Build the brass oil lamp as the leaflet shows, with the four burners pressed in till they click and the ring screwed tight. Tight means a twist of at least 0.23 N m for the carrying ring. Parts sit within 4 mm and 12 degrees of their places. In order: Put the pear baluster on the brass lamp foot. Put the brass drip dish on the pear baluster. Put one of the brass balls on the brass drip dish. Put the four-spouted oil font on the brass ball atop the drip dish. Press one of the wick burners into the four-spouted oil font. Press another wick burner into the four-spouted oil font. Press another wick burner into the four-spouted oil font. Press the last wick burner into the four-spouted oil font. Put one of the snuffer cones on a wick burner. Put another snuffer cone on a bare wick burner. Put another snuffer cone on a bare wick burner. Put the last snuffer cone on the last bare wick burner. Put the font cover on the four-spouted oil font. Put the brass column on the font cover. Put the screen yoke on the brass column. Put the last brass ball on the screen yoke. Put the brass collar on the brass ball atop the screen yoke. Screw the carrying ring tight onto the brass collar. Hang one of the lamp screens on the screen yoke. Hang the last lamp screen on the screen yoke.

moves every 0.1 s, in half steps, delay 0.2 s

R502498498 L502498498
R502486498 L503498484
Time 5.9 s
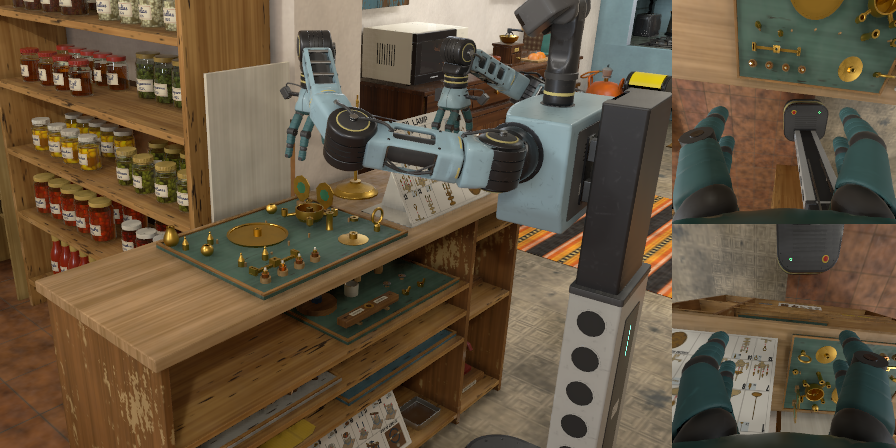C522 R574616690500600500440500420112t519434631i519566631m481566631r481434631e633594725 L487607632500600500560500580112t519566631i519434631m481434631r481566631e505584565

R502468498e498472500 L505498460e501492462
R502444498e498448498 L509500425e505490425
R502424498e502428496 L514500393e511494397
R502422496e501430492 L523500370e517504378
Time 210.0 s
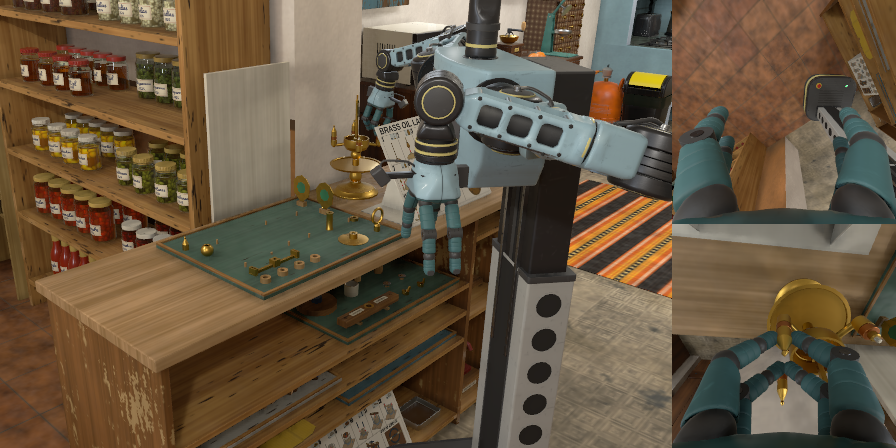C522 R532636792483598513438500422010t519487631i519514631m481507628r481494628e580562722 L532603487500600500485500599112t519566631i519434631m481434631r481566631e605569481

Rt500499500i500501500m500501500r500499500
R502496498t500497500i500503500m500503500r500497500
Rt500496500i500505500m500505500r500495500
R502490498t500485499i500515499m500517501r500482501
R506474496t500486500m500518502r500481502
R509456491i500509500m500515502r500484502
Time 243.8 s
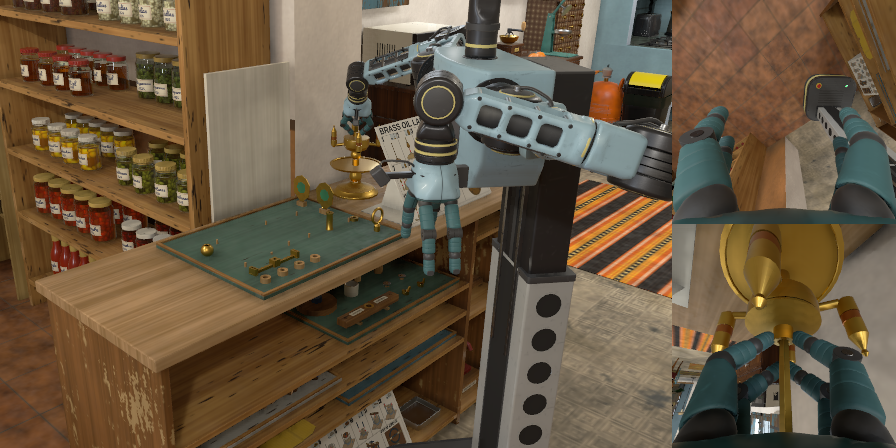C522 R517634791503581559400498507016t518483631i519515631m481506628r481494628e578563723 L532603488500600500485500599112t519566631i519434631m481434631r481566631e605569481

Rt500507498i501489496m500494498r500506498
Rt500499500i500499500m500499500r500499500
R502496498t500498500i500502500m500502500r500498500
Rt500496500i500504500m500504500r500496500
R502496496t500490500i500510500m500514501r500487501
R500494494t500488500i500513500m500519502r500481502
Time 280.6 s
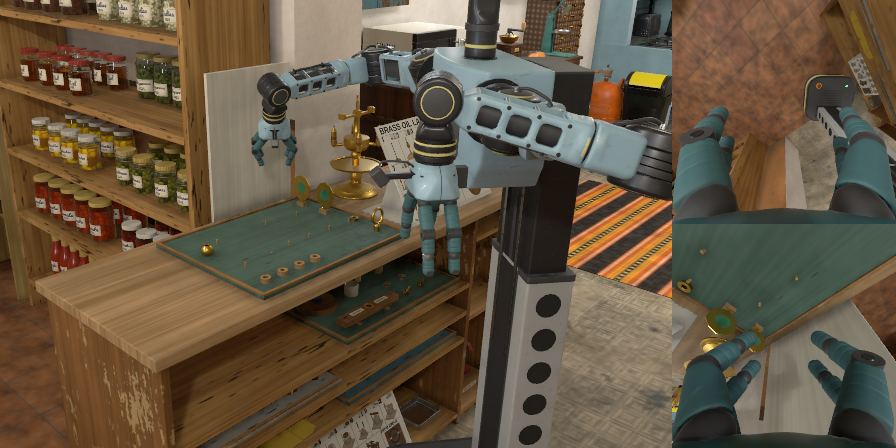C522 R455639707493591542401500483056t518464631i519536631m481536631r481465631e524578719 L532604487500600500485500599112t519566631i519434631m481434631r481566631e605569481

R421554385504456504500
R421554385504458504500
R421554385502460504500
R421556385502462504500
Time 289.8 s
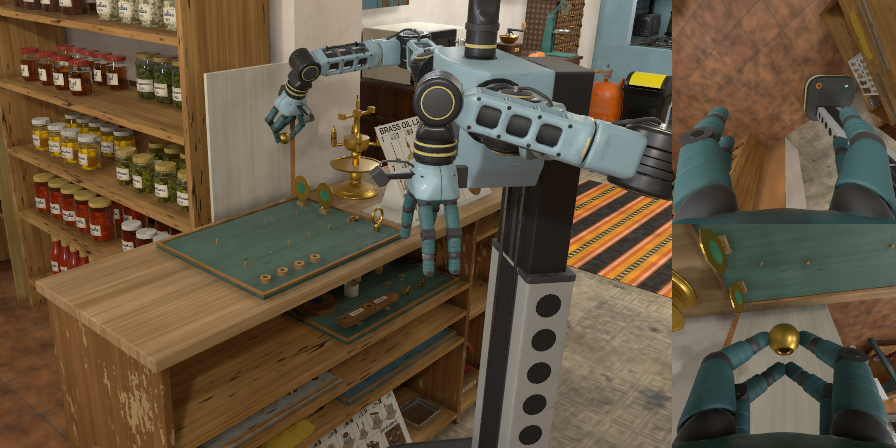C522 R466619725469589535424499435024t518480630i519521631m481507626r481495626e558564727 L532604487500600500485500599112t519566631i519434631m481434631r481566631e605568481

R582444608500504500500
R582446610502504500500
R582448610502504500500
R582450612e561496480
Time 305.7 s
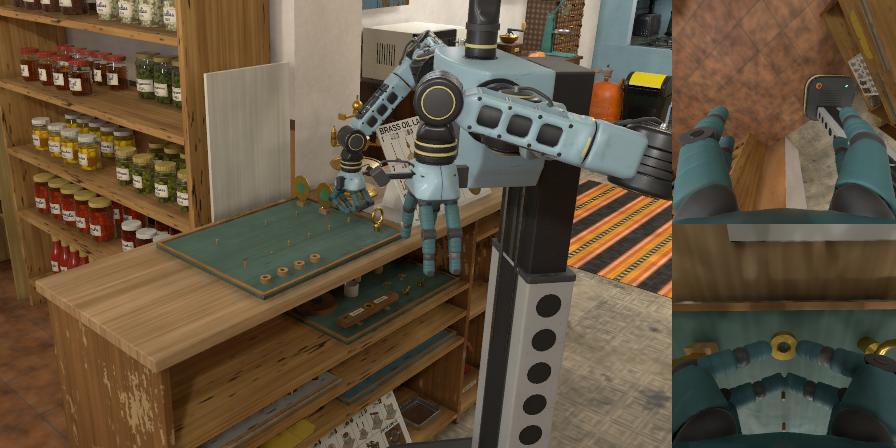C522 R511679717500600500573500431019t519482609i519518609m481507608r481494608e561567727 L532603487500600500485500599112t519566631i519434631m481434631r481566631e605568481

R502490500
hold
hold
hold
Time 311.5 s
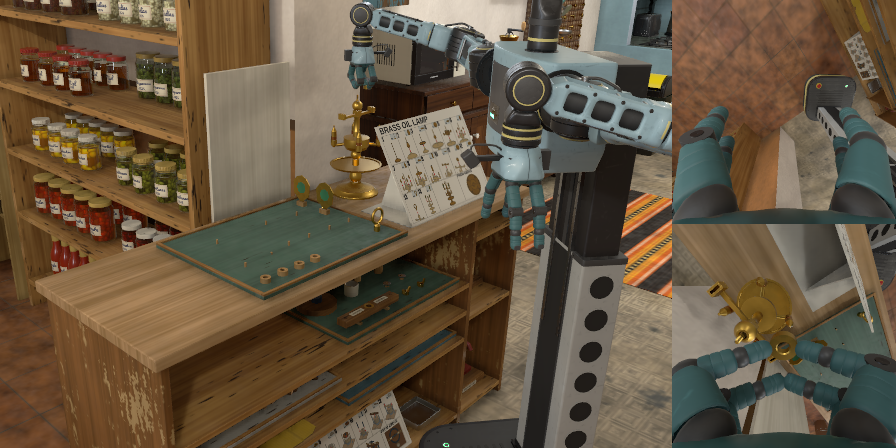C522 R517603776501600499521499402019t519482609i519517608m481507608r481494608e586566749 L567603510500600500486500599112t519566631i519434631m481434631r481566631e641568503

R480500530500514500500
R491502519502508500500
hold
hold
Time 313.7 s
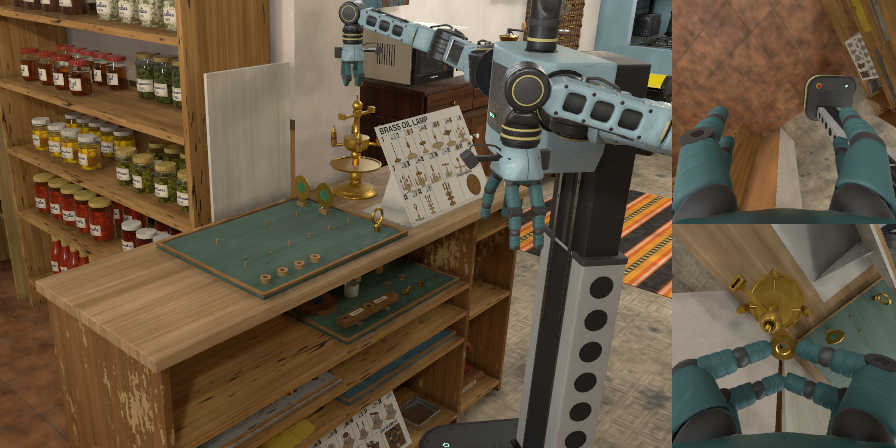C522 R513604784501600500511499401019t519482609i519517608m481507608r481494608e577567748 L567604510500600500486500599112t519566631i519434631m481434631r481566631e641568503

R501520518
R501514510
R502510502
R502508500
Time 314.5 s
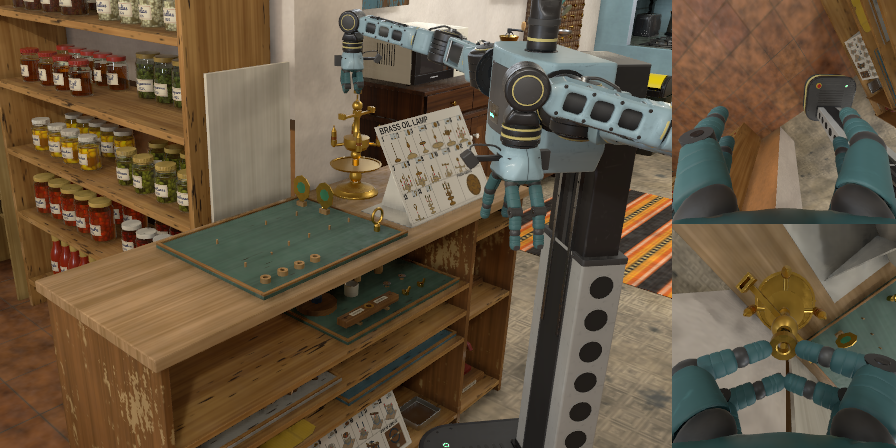C522 R512610788500600501511501401019t519482609i519517608m481507608r481494608e577567748 L567603510500600500486500599112t519566631i519434631m481434631r481566631e641568503

R504526498
R502522498i500497499
R502514498
hold
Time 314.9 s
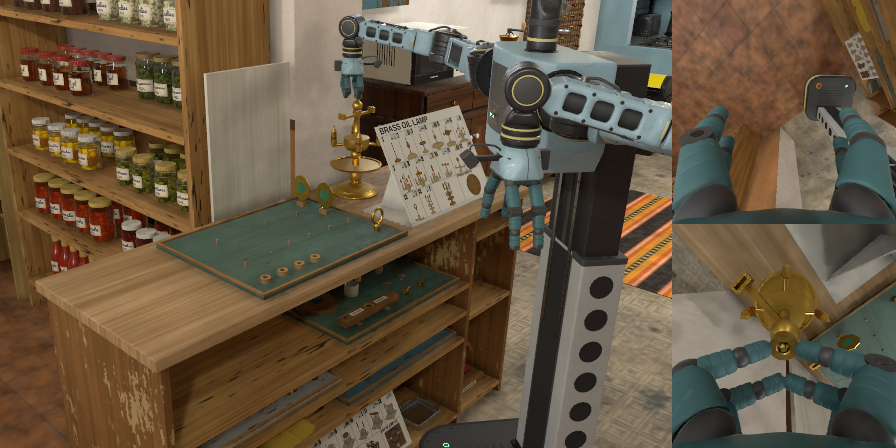C522 R513614787500600501511501401019t519482609i519517608m481507608r481494608e578568748 L567603510500600500486500599112t519566631i519434631m481434631r481566631e641568503

hold
hold
Rt500503499r500502499
Rt500499504i500502506m500503507r500496507
Rt500485517i500517518m500522521r500478521
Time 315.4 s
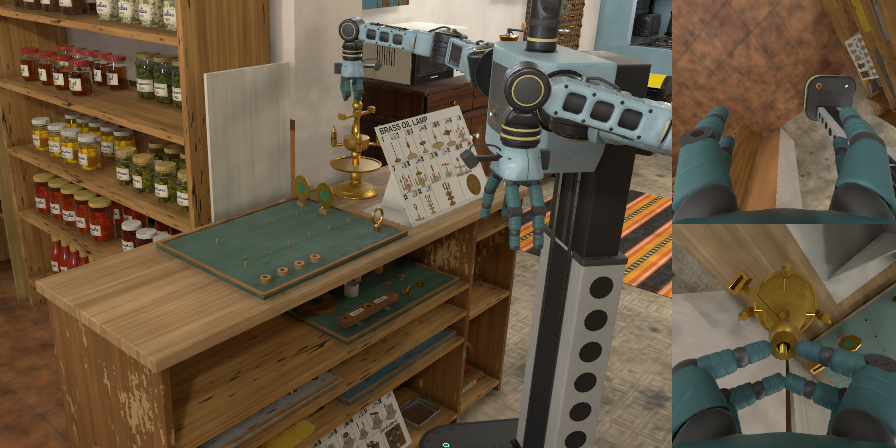C522 R513615787500600501511501401019t519482609i519518609m481507608r481494608e578568748 L567603510500600500486500599112t519566631i519434631m481434631r481566631e641568503

Rt500467522i500536522m500545524r500455524
R502500500t500457515i500543515m500550516r500451516
Rm500541504r500459504
Rr500477498
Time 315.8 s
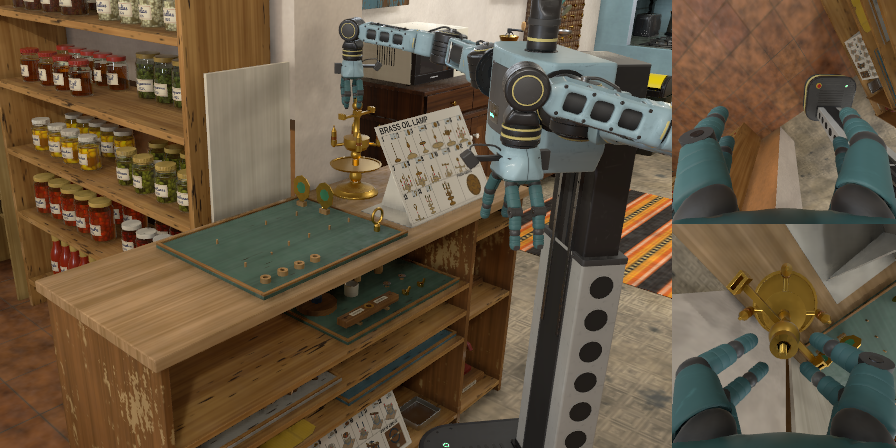C522 R513615787500600501511501401067t518458630i519541629m481535631r481465631e578568748 L567603510500600500486500599112t519566631i519434631m481434631r481566631e641568503

Rt500495500i500507499
Rt500498500
R502496498t500505500i500494500m500495499r500505500
R502492498t500512500i500488500m500488500r500512500
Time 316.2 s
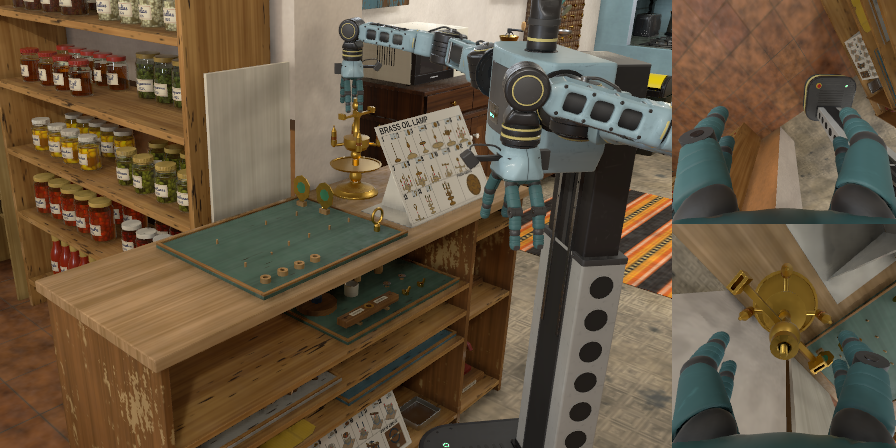C522 R513615788500600501511501401112t518434631i519566631m481566632r481435631e578568748 L567603510500600500486500599112t519566631i519434631m481434631r481566631e641568503

R502484498t500511500i500488500
R502468500t500511500i500489500m500489500r500510500
R502452498t500511500i500489500m500490500r500511500
R504436496t500511500i500489500m500490500r500511500
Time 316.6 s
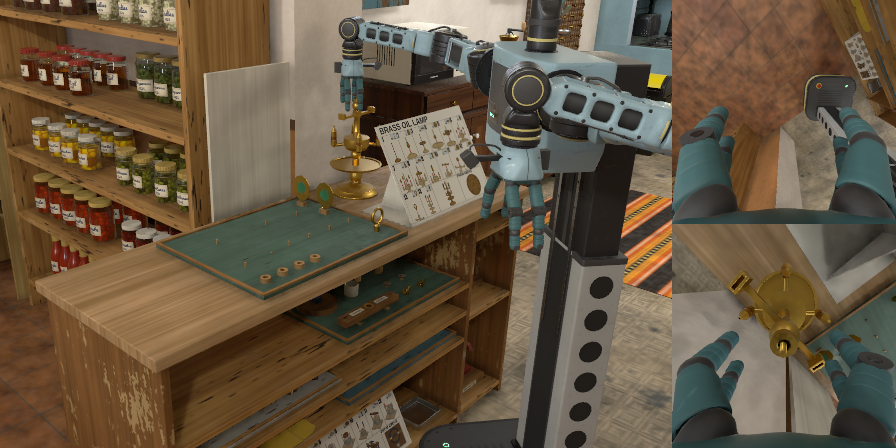C522 R512613788500600501511501401089t518448631i519553631m481554632r481447631e578567748 L567603510500600500486500599112t519566631i519434631m481434631r481566631e641568503

R505428488500500502500t500511500i500489500m500490500r500510500
R509434461t500511500i500489500m500490500r500510500
R515450429500500504500t500504500i500491500m500490500r500510500
R518474394500498504500t500504500i500496500m500496500r500504500
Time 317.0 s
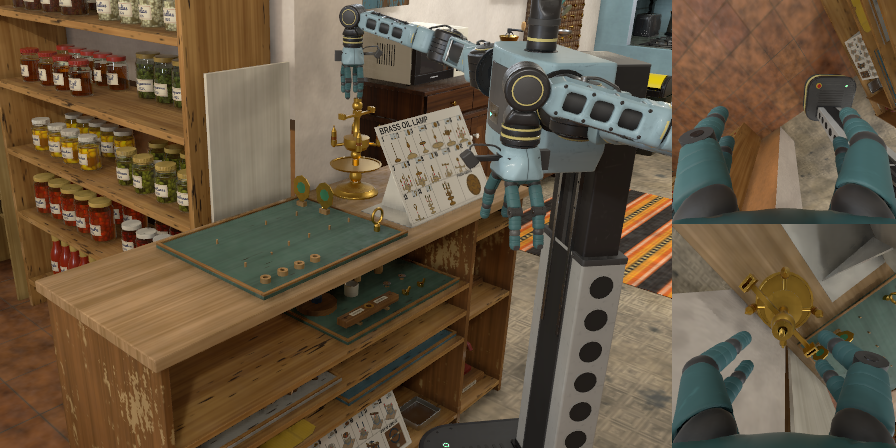C522 R513603786499600501511501401062t518462631i519540631m481542632r481459632e577567748 L567603510500600500486500599112t519566631i519434631m481434631r481566631e641568503

R523496370498494502500i500497499m500496499r500504499
R522518358496490502500t500504499i500495499m500495499r500505499e565500507
R519532354496488500500t500511498i500483497m500484497r500517497e552502502
R515546354496486500500t500500499i500500501m500499500r500501500
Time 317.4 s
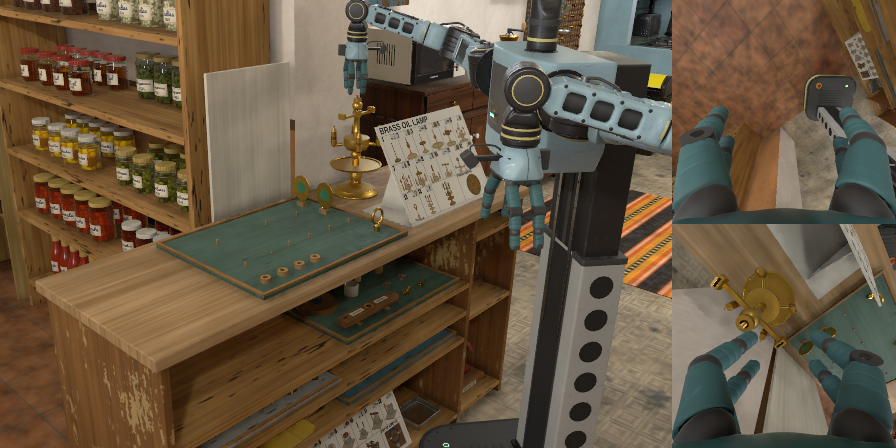C522 R515600768497600503514503401052t518466631i519534631m481535631r481465631e588565749 L568603510500600500486500599112t519566631i519434631m481434631r481566631e641568503

R512554357496484500500t500497501i500504501
R510564361494482500500t500495501r500493501
R510570365494478500500
R511578371494476498500
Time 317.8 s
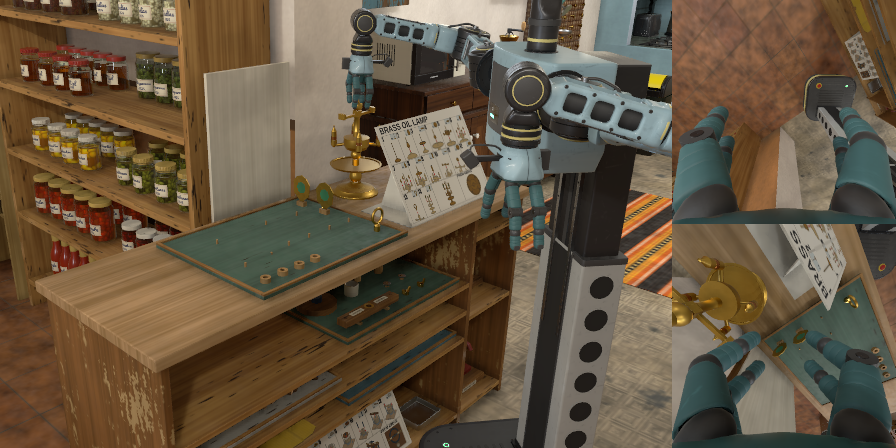C522 R516608745496600503522503402049t518467631i519532631m481533631r481468631e594565750 L567604510500600500486500599112t519566631i519434631m481434631r481566631e641568503

R511586375496474498500
R511594383496472498500
R516602389496468500500
R522608396496466500500
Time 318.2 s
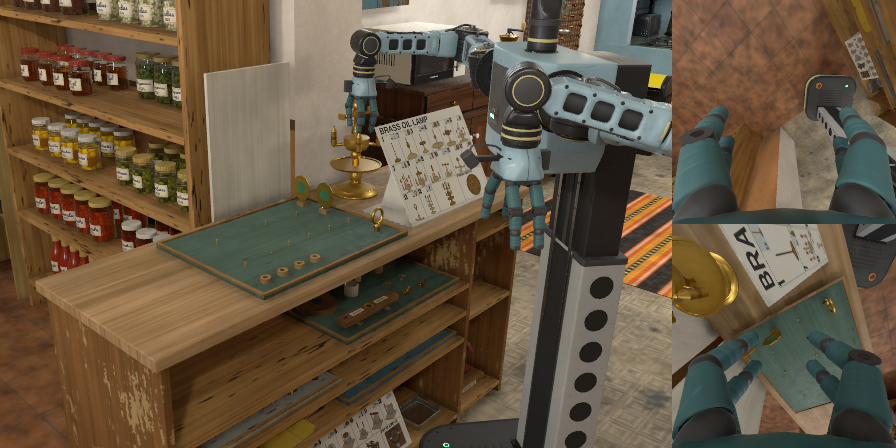C522 R517621726497600501535502406051t518466631i519534631m481534631r481467631e592565750 L567604510500600500486500599112t519566631i519434631m481434631r481566631e641568503

R531614405498464498500
R540618415498462498500
R547620424498460498500
R550616440500460498500
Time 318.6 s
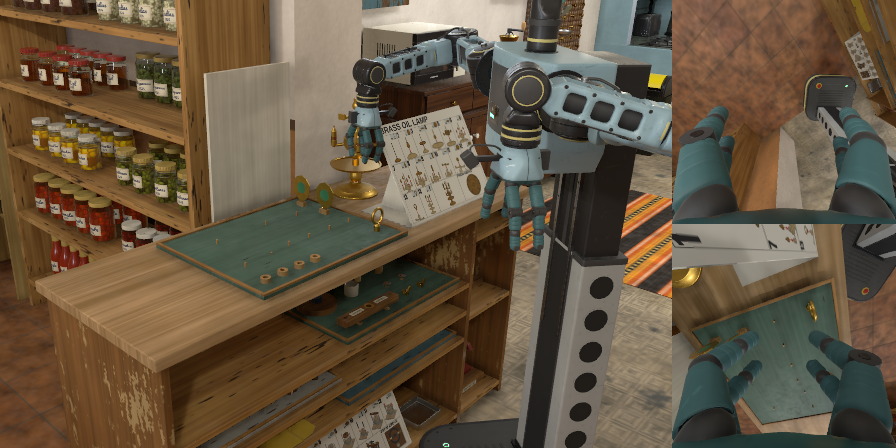C522 R520636712497600500550502413051t518466631i519534631m481534631r481466631e587566749 L567604510500600500486500599112t519566631i519434631m481434631r481566631e641568503

R547608454500462498500
R536588469500470498500
R523564482500478498500
R512538493
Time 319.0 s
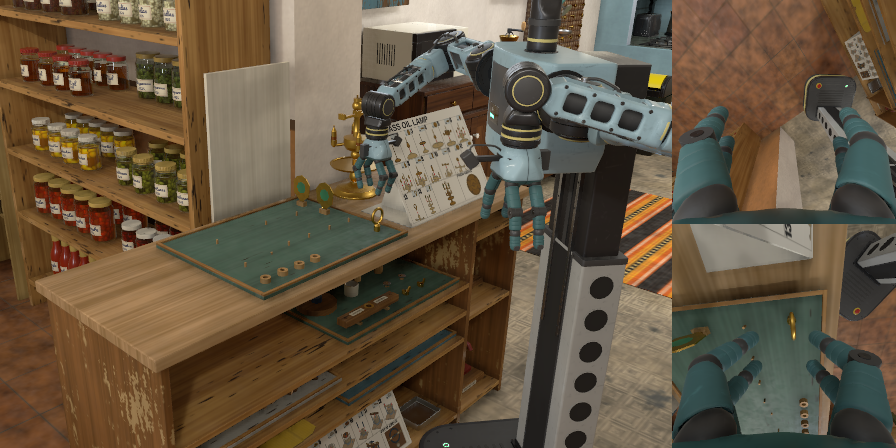C522 R527655702499600500567501426051t518466631i519534631m481534631r481466631e581570749 L567604510500600500486500599112t519566631i519434631m481434631r481566631e641568503

hold
R504506500500498500500
hold
hold
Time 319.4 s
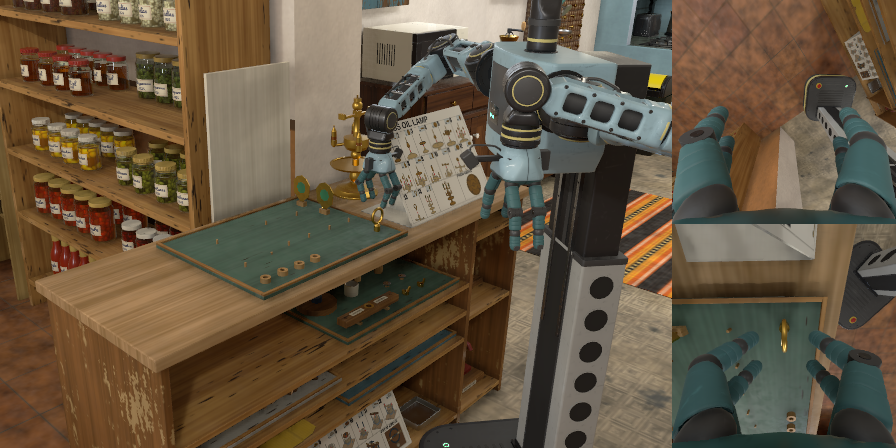C522 R529661701500600500572500431051t518466631i519534631m481534631r481466631e578572748 L567604510500600500486500599112t519566631i519434631m481434631r481566631e641568503

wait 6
R502516502t500511500i500489500m500489500r500511500
R502532502t500512500i500488500m500488500r500512500
R502548502t500512500i500487500m500488500r500512500
R502552502t500504499i500494499m500495499r500505499
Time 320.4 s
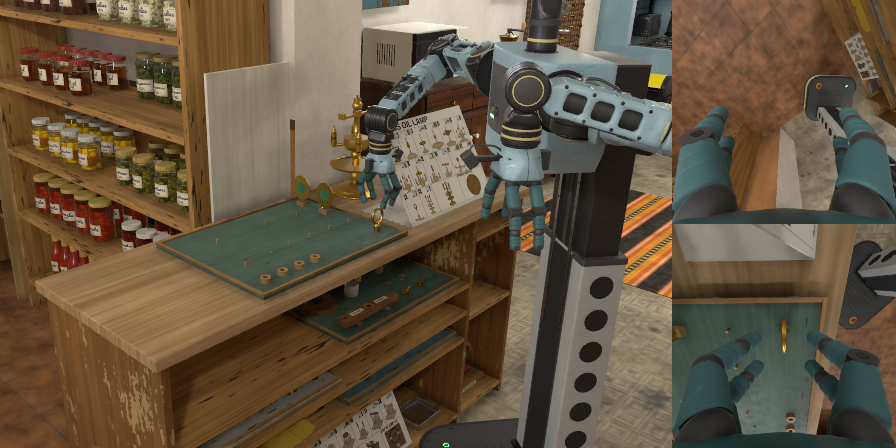C522 R529663701500600500572500431036t518475631i519527632m481527631r481473631e577573748 L567604510500600500486500599112t519566631i519434631m481434631r481566631e641568503

R502546502t500513496i500480493m500480494r500519494
R502534500500502500500t500504499i500494498m500495499r500505499
R502520500t500512496i500481493m500481493r500519493
Rt500519491i500473484m500473484r500528484
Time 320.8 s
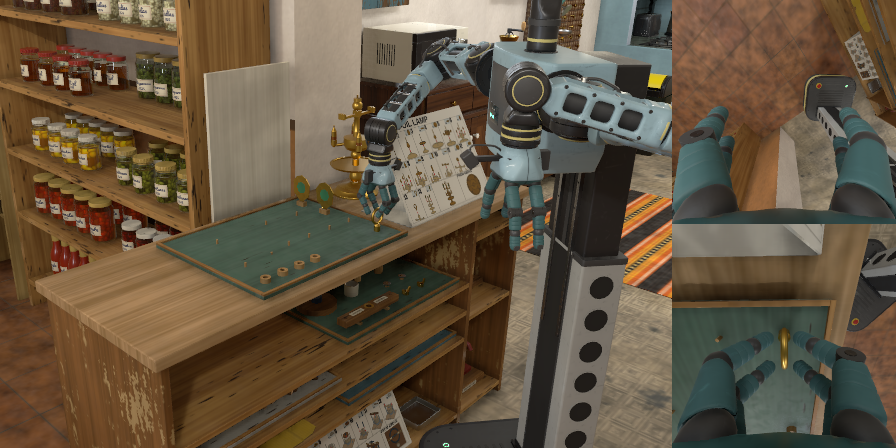C522 R529671701500600500572500431009t518486629i519512628m481513629r481487628e575575747 L567604510500600500486500599112t519566631i519434631m481434631r481566631e641568503

R502502502500500500500t500495502i500508503m500507503r500493503
Rt500492504i500513505m500510504r500490504
Rt500491504i500514505m500511504r500488504
Rt500496501i500507502m500506502r500494502
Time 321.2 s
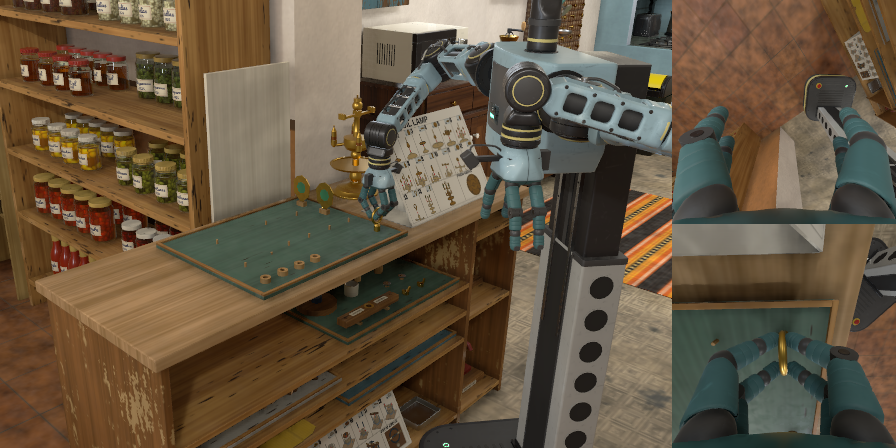C522 R529672701500600500572500431007t518487629i519510628m481512629r481489629e574576747 L567604510500600500486500599112t519566631i519434631m481434631r481566631e641568503

Rt500500499i500501500m500501500r500499500
Rt500507500i500494500m500494500r500506500
Rt500505500
Rt500505500i500494500m500494500r500506500
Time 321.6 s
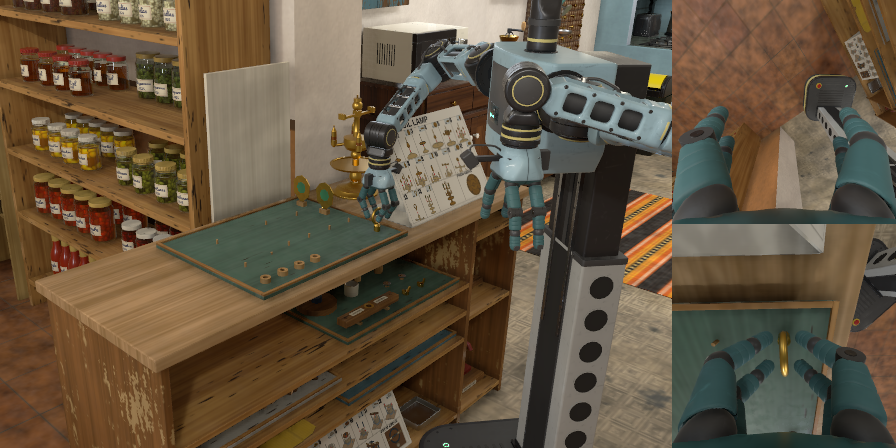C522 R529672701500600500572500431019t518483631i519518631m481518631r481482631e574576747 L567604510500600500486500599112t519566631i519434631m481434631r481566631e641568503

Rt500506500i500494500m500494500r500506500
Ri500494500m500494500r500506500
Rt500506500i500494500m500494500r500506500
Rt500502499i500496499m500497499r500503499
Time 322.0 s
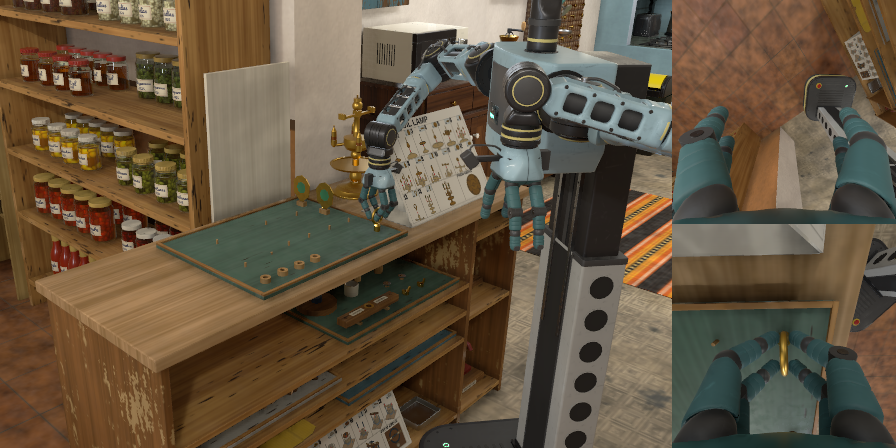C522 R529672701500600500572500431005t518490632i519511632m481511632r481489632e574576747 L567604510500600500486500599112t519566631i519434631m481434631r481566631e641568503

Rt500506497i500491496m500491496r500508496
Rt500509495i500486493m500486493r500514493
Rt500510495i500485492m500485492r500515492
hold
hold
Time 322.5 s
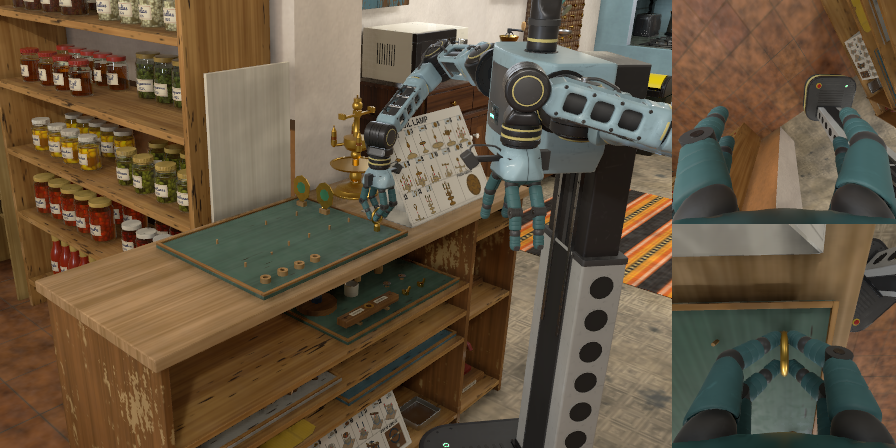C522 R529672701500600500572500431002t518492631i519510631m481509631r481491631e574576747 L567604510500600500486500599112t519566631i519434631m481434631r481566631e641568503

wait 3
R502496500
R502492500
R500486500
R500480500
R502470500
R502460500
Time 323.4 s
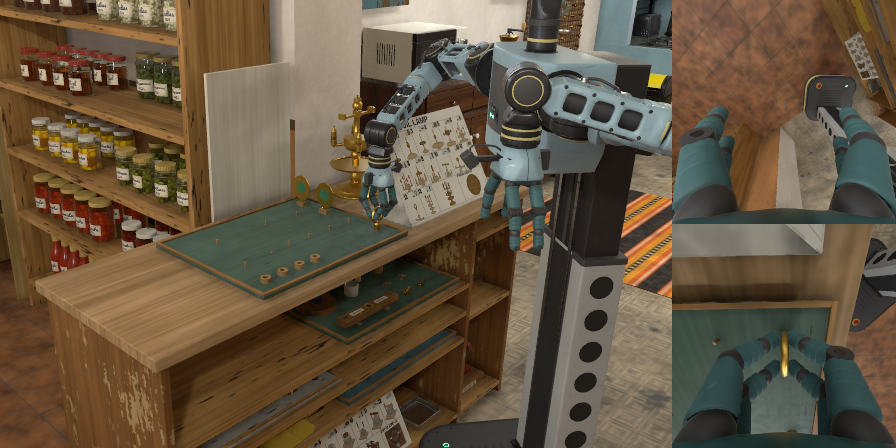C522 R529671701500600500572500431002t518492631i519510631m481509631r481491631e575575747 L567604510500600500486500599112t519566631i519434631m481434631r481566631e641568503

R502456500
R502456500
R502464500
R500472500
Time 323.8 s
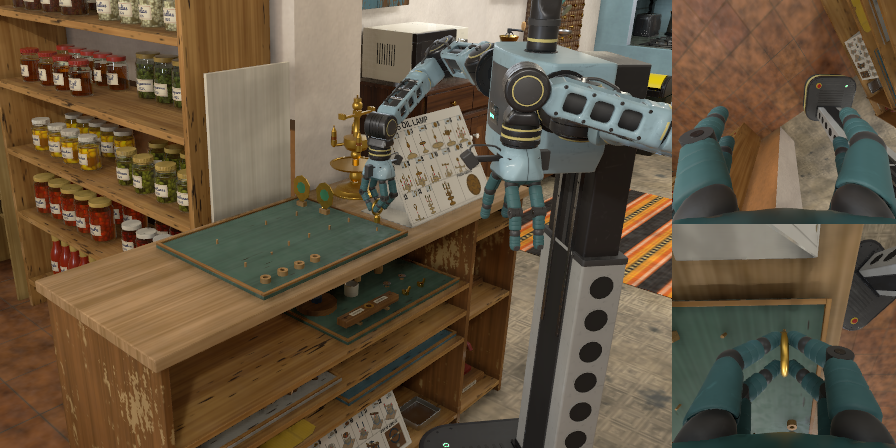C522 R529664701500600500572500431002t518492631i519510631m481509631r481491631e577573748 L567604510500600500486500599112t519566631i519434631m481434631r481566631e641568503

R502484500
hold
hold
hold
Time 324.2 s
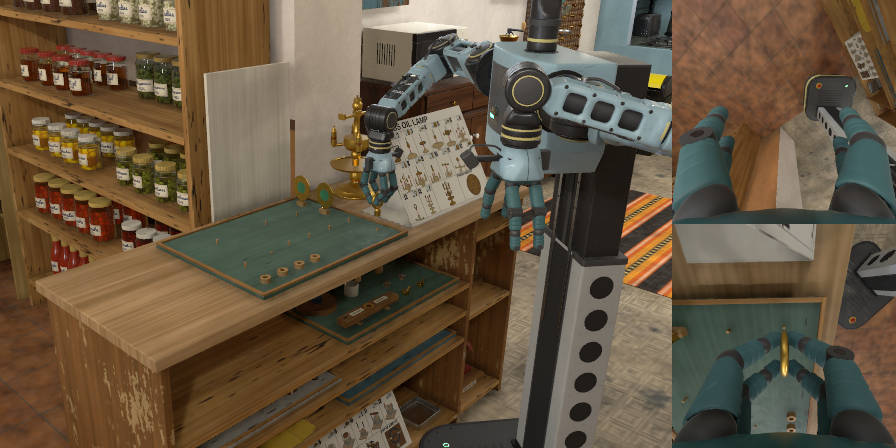C522 R529661701500600500572500431002t518492631i519510631m481509631r481491631e578572748 L567604510500600500486500599112t519566631i519434631m481434631r481566631e641568503

R498476502500502500500
R494450506500506500500
R481418515500512500500
R468396526500518500500
R451388540500520500500
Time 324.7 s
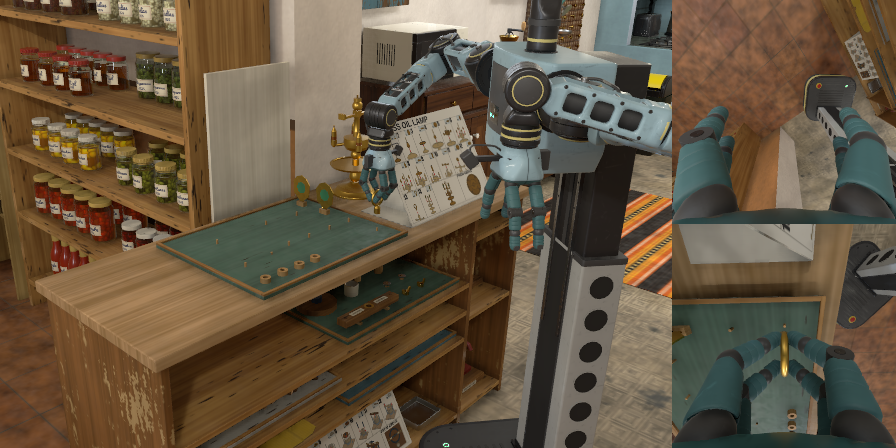C522 R529658701500600500571500430002t518492631i519510631m481509631r481491631e579571749 L567604510500600500486500599112t519566631i519434631m481434631r481566631e641568503

R440388551500520500500
R432392563500518500500
R429398569500518500500
R429402577500518500500
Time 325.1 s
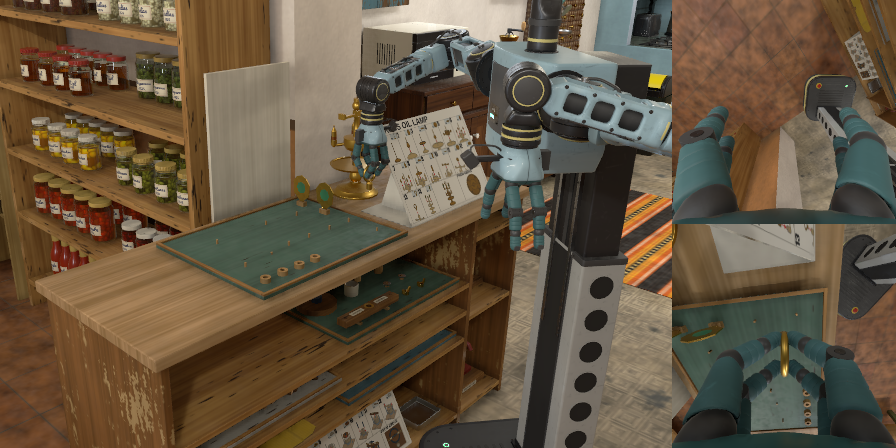C522 R522641706500600500564500423002t518492631i519510631m481509631r481491631e583568749 L567604510500600500486500599112t519566631i519434631m481434631r481566631e641568503

R430406581500520500500
R430410587500518500500
R432412591500518500500
R437414595500518500500
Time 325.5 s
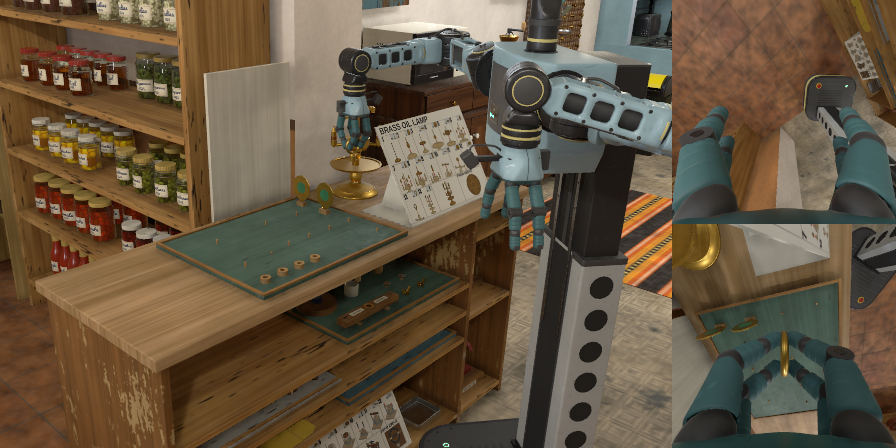C522 R510625718500600500556500417002t518492631i519510631m481509631r481491631e581568749 L567604510500600500486500599112t519566631i519434631m481434631r481566631e641568503

R441416599502520502500
R447418604502520502500
R454420608502520502500
R464420611502520500500
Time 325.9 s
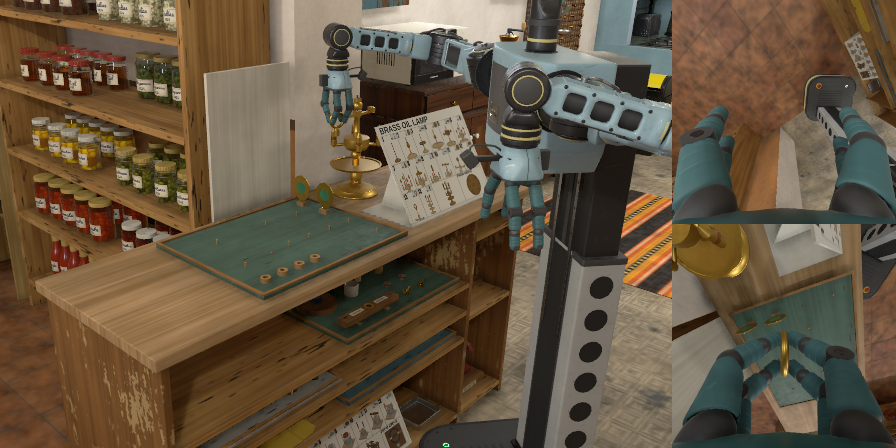C522 R499610735500600499546499411002t518492631i519510631m481509631r481491631e572569747 L567604510500600500486500599112t519566631i519434631m481434631r481566631e641568503

R474420614502520500500
R491422617502522500500
R509426618504522502500e462458481
R535432616504524500500e487452489
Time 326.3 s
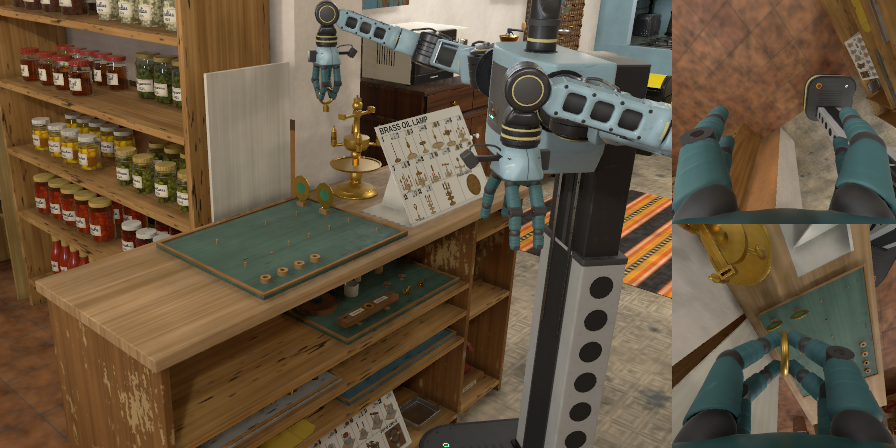C522 R492597753500600498536498407002t518492631i519510631m481509631r481491631e562568743 L567604510500600500486500599112t519566631i519434631m481434631r481566631e641568504

R558438612504524500500e510448499
R582450602504522500500e537460511
R597464591504520502500e560476522
R596482573504518500500e564488525
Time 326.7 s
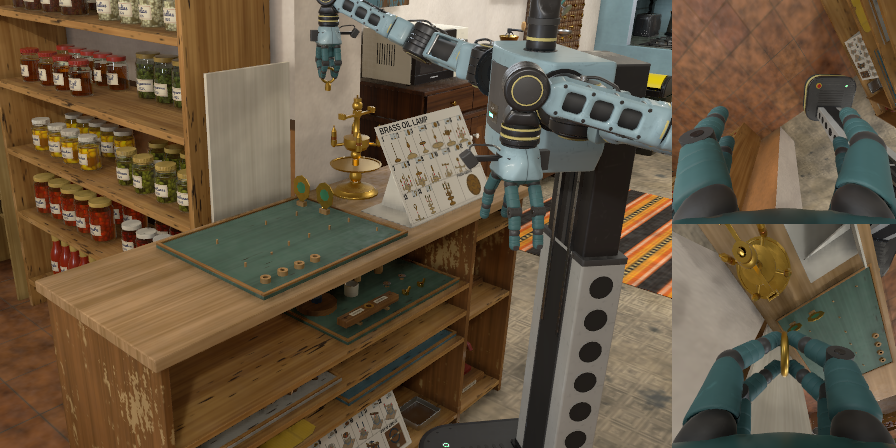C522 R497586771500600498524498403002t518492631i519510631m481509631r481491631e562560742 L567604510500600500486500599112t519566631i519434631m481434631r481566631e641567504

R584500558502514500500e562502522
R569510545502510498500e549510516
R551518534502508498500e533512514
R534520528
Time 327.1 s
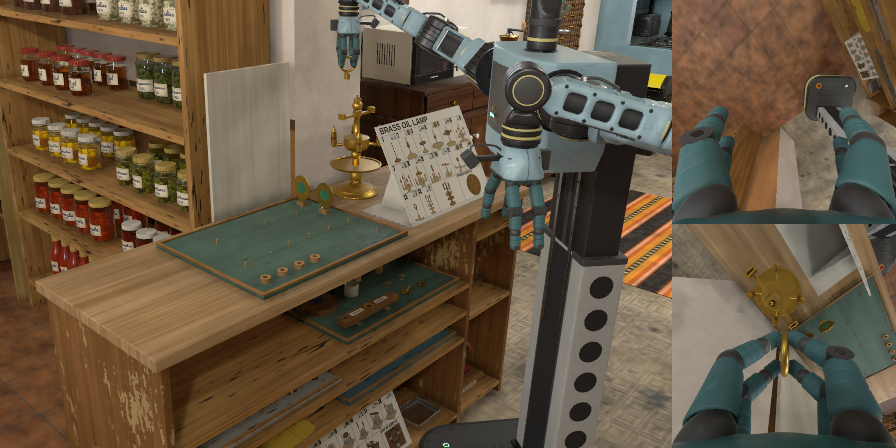C522 R512583783499600499515500401002t518492631i519510631m481509631r481491631e572559746 L568603510500600500486500599112t519566631i519434631m481434631r481566631e641568503

R519516519500504500500
Rt501508497i500484493r500513494
hold
hold
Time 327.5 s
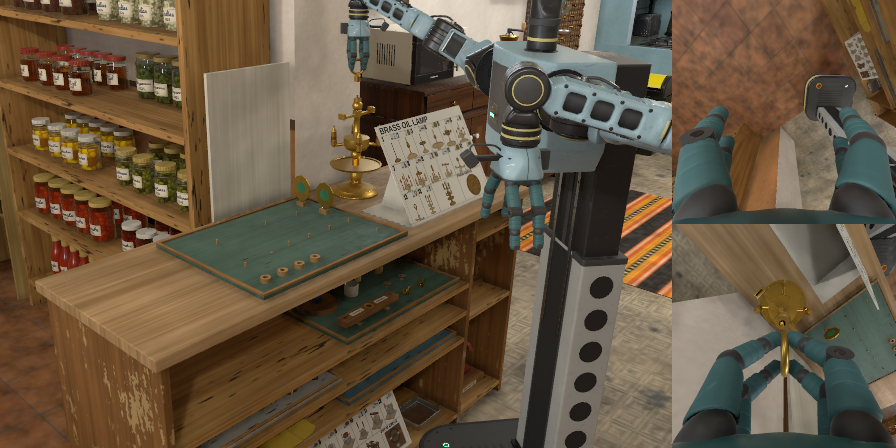C522 R517586788500600500512500401002t518492631i519510631m481509631r481491631e574561747 L567603510500600500486500599112t519566631i519434631m481434631r481566631e641568503

R502498498
hold
hold
hold
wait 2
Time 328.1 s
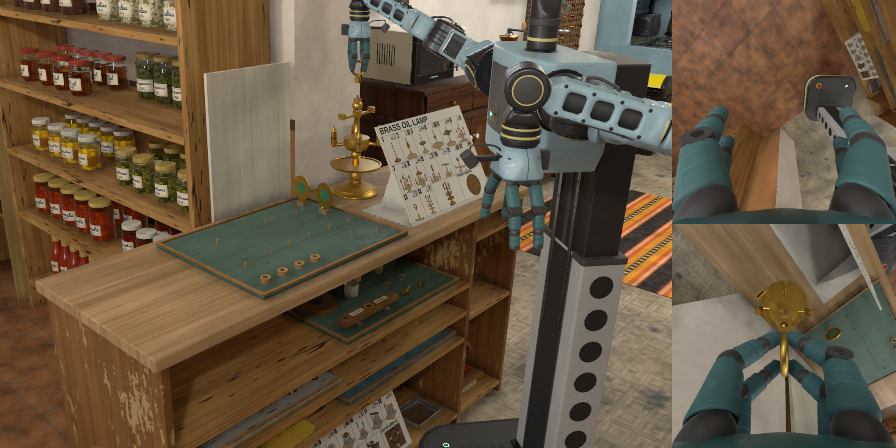C522 R517587788500600500511500401002t519491631i519509631m481509631r481491631e574561747 L567603510500600500486500599112t519566631i519434631m481434631r481566631e641568503

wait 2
R502526498
R502552498502500500500
R504556498
R504540500
R504522500
R504514498
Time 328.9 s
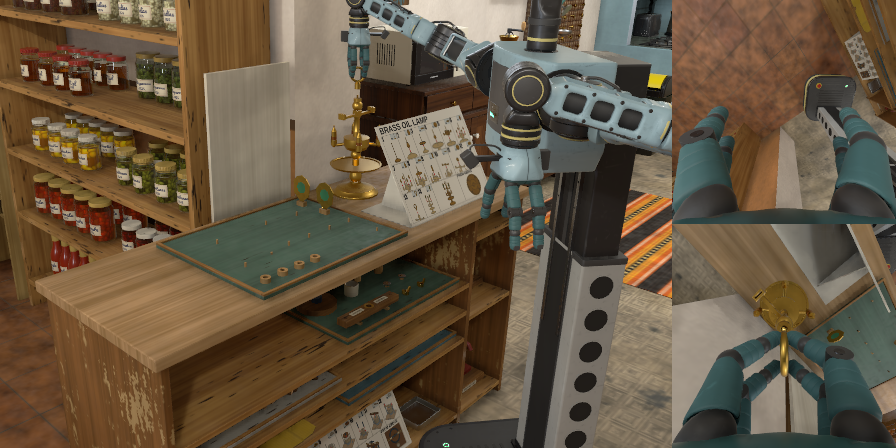C522 R517593788500600500511500401002t519491631i519509631m481509631r481491631e576565748 L567603510500600500486500599112t519566631i519434631m481434631r481566631e641568503

R502512498
R502512498
hold
R502506498
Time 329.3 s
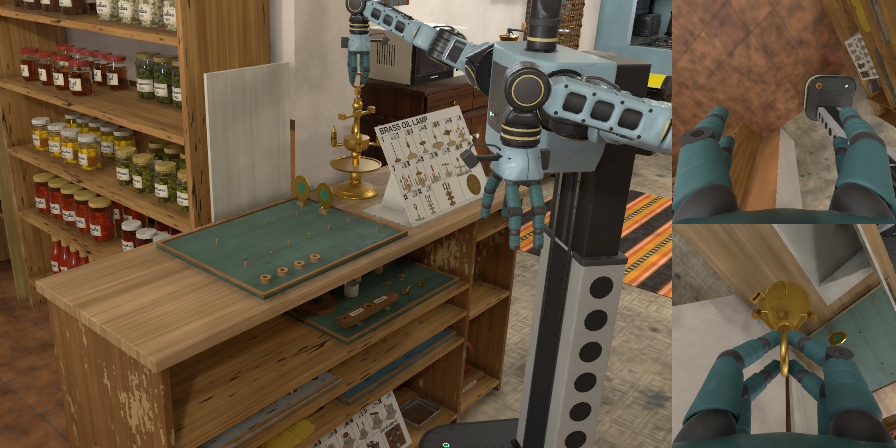C522 R517597788500600501511501401002t519491631i519509631m481509631r481491631e577568748 L567603510500600500486500599112t519566631i519434631m481434631r481566631e641568503

hold
R504500498
hold
hold
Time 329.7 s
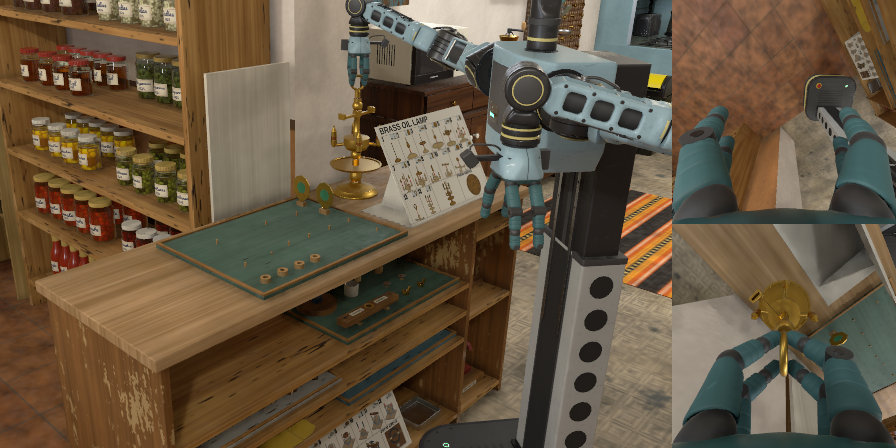C522 R517598788500600501511501401002t519491631i519509631m481509631r481491631e577568748 L567603510500600500486500599112t519566631i519434631m481434631r481566631e641568503

R502500498500516500500t500511495i500483491m500483492r500516492
R502500498500536500500t500514493i500479488m500479489r500521489
R502500498500572500500i500478488
R502500498500604500500
R502500498500626500500
R502500498500636502500
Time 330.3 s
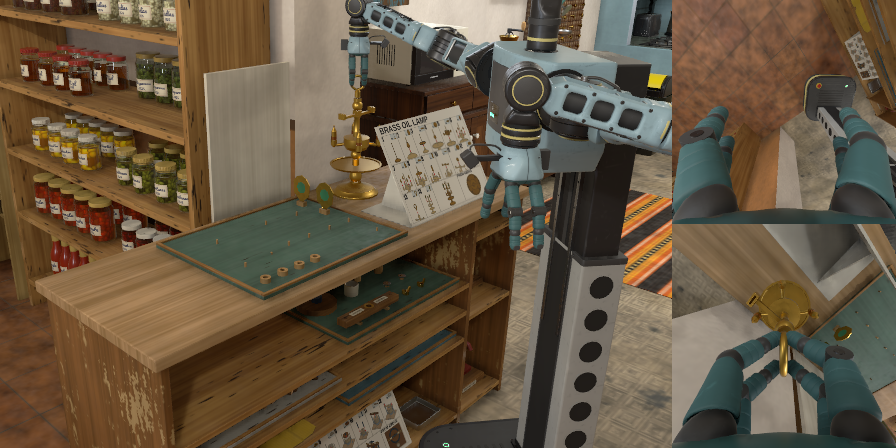C522 R517598788500600501488501401001t518491631i519509631m481509631r481491631e577568748 L567603510500600500486500599112t519566631i519434631m481434631r481566631e641568503

R504500498500640502500
R504500498500640502500
R502500498500640500500
R502500498500640500500
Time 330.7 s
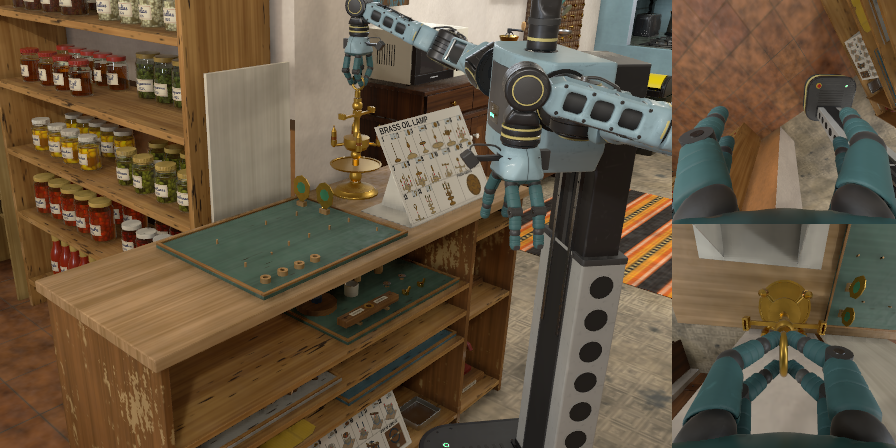C522 R517598788500600501424500435001t518491631i519509631m481509631r481491631e578568748 L567603510500600500486500599112t519566631i519434631m481434631r481566631e641568503

R502500498500642500500
R502500498500642502500
R502500498500642502500
R504500498500640502500
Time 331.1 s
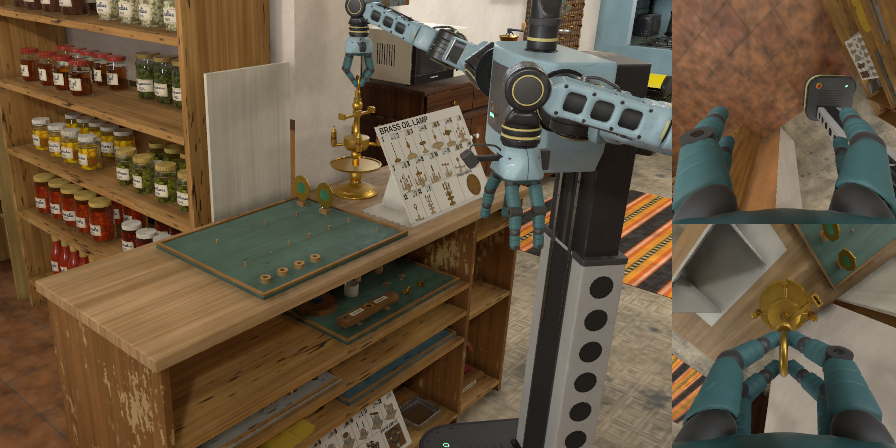C522 R517598788501600500400501507001t518491631i519509631m481509631r481491631e577568748 L567603510500600500486500599112t519566631i519434631m481434631r481566631e641568503

R502500498500640500500
R502500498500640500500
R502500498500642500500
R502500498500642500500
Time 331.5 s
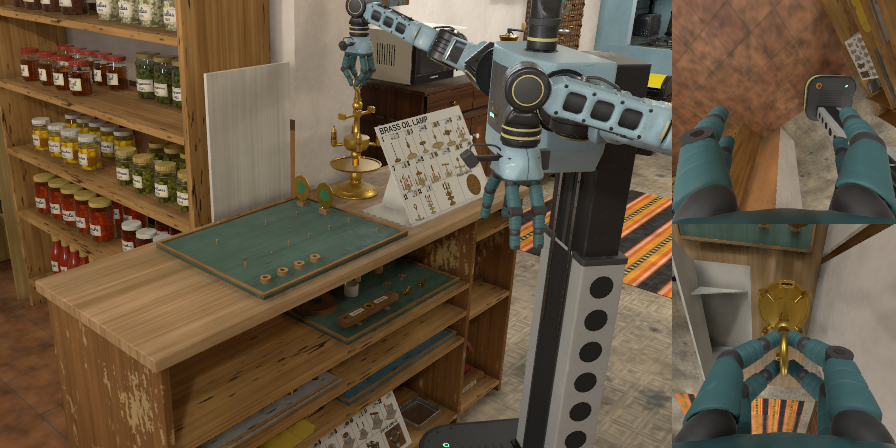C522 R517598788500600500434500575001t518491631i519509631m481509631r481491631e577567748 L567603510500600500486500599112t519566631i519434631m481434631r481566631e641568503

R502500498500642500500
R502500498500640500500
R502498498502640500500
R502500498502640500500
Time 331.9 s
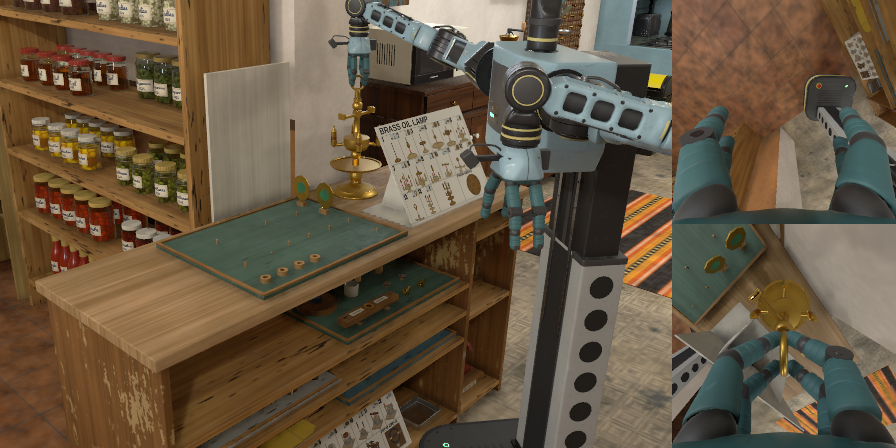C522 R517598788500600500507500600001t518491631i519509631m481509631r481491631e577567748 L567603510500600500486500599112t519566631i519434631m481434631r481566631e641568503

R502498498502640500500
R502498498500642500500
R502498498500642502500
R502500498500638502500
